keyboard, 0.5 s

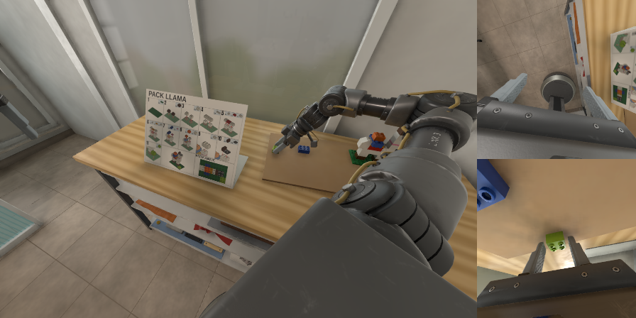R 176 457 566, -49 85 18, -34 0 -94, 45. L -484 187 243, 0 100 0, 78 0 63, 110. Base. Head -39 43. Camera 489, 0 68 73, 100 0 0

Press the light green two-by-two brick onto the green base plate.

R> x37
